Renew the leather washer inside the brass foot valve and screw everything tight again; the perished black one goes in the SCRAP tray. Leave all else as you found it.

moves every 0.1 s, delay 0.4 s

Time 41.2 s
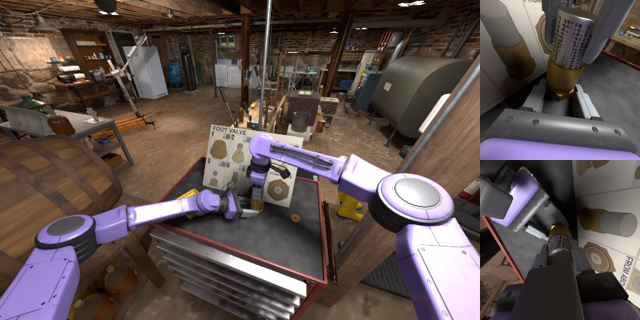C535 R517616357500600500513500599043e575557296 L515635356589541522524500403051e403588296

R500500499499428500500e502520503
R500500499499427500500
R500500499499427500500e501522502
R500500499500427500500
R500500499500427500500e498521503
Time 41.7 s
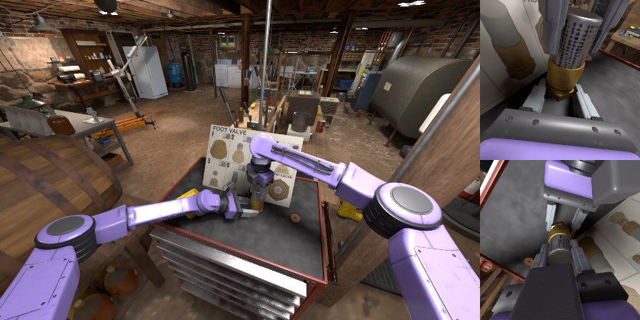C535 R517616357500600501425500566043e577565297 L515635356589541522524500403051e403588296

R500500500500427500500
R500500500500431500500
R500500500500449500500
R500500499500470500500e497509502
hold
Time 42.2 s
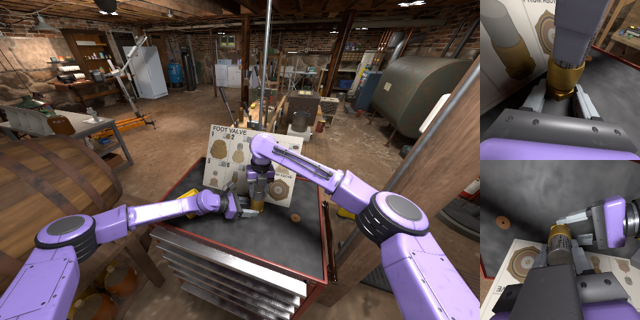C535 R517616357500600500403500474043e577572298 L515635356589541522524500403051e403588296

hold
hold
hold
R500500499500500500515
hold
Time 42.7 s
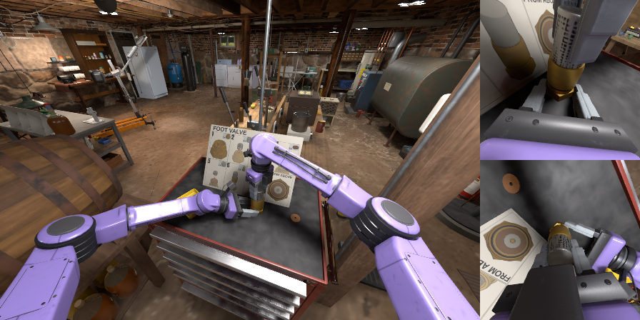C535 R517616357500600500424500435043e576576299 L515635356589541522524500403051e403588296

hold
R500500500
R500500500500512500500
R500499500500533500500
R500499500500553500500e503486498
R500499500500566500500
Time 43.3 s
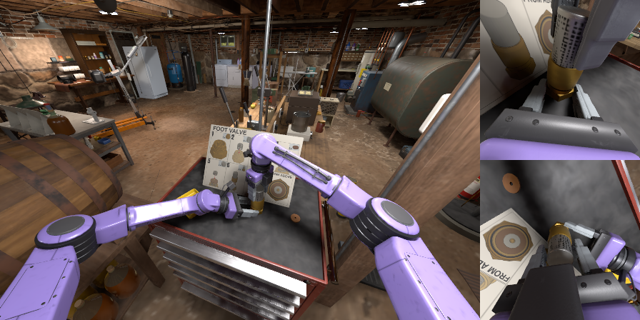C535 R517616357500600500425500434058e576576299 L515635356589541522524500403051e403588296

R500499500500571500500e503483497
R500500500500572500500
R501500500500573500500e502483497
R501500499500573500500
R501499499500573500500e500482497
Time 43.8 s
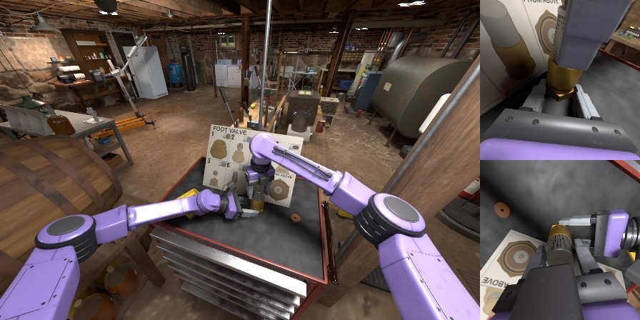C535 R517616357500600500400500491058e577571298 L515635356589541522524500403051e403588296

R500499499500573500500
R500499500500573500500e497482497
R500499500500573500500
R500499500500573500500
R500499500500572500500e495481496
